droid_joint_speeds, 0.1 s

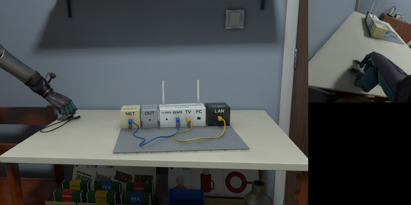R joints -39 89 -29 39 -15 55 132, 722 214 18, 33 6 -94, 19 -98 0, 8, tips 18 30 106, 18 64 108, 6 43 75, -10 40 66, -22 39 60. Torso joints 775. Base. Camera -227 -846 386, 83 51 -23, 51 -86 -3

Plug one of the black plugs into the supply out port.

[0.05, 0.17, 0.00, -0.21, 0.01, 0.05, 0.02, 0.91, 0.000, 0.000, 0.000, 0.000, 0.000, 0.000, 0.000, 0.000, 0.000, 0.000, 0.000, 0.000, 0.000, 0.000, 0.000, 0.000, 0.000, 0.000, 0.00]
